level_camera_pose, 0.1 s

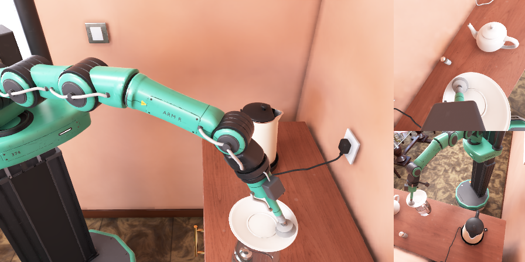R 196 586 414, 48 86 -19, -74 28 -61, 40. Camera 795, 0 60 80, 100 1 0
R549646353548586481426528439040

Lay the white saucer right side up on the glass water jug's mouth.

R547644354548586481426528439040
